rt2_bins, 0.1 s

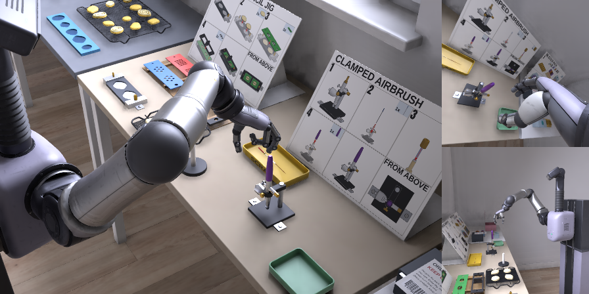R 455 -226 241, 0 0 -100, 78 -63 0, 49, tips 12 9 105, 20 70 106, 5 71 105, -8 34 55. Base. Camera -240 -892 972, 53 59 -61, 74 -68 -1

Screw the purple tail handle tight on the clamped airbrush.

0 119 126 131 127 127 133 99 128 128 128 128 128 128 128 128 128 128 128 128 128 128 128
